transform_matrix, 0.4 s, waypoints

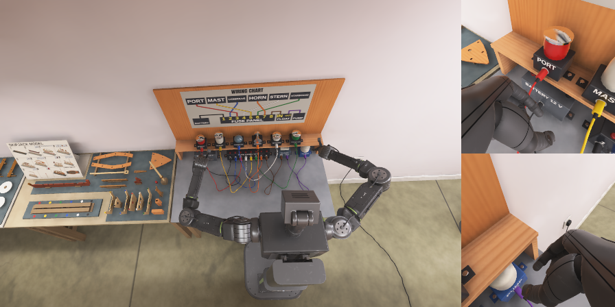R 613 -270 181, 43 47 -77, 34 -88 -34, 12, tips 12 22 105, 13 57 105, 6 37 62, -8 33 55, -18 33 50. L 572 405 196, 34 -54 -77, -53 -79 31, 13, tips 13 -22 104, 13 -57 105, 6 -36 62, -8 -33 56, -18 -33 50. Base. Camera -172 198 1538, 50 5 -87, -2 -100 -6
right matrix: 0.836 0.340 0.430 0.613 0.114 -0.875 0.470 -0.270 0.537 -0.344 -0.771 0.181; gripper: 0.012; thumb: 0.012 0.022 0.105; index: 0.013 0.057 0.105; middle: 0.006 0.037 0.062; ring: -0.008 0.033 0.055; little: -0.018 0.033 0.050
left matrix: 0.776 -0.532 0.339 0.572 -0.304 -0.786 -0.538 0.405 0.553 0.314 -0.772 0.196; gripper: 0.013; thumb: 0.013 -0.022 0.104; index: 0.013 -0.057 0.105; middle: 0.006 -0.036 0.062; ring: -0.008 -0.033 0.056; little: -0.018 -0.033 0.050
base: 0.000 0.000 0.000

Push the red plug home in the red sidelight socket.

right matrix: 0.836 0.341 0.431 0.613 0.114 -0.875 0.471 -0.270 0.537 -0.344 -0.770 0.181; index: 0.013 0.056 0.105
left matrix: 0.835 -0.063 0.546 0.623 0.214 -0.878 -0.429 0.475 0.506 0.475 -0.720 0.190; thumb: 0.013 -0.022 0.105; middle: 0.005 -0.036 0.062
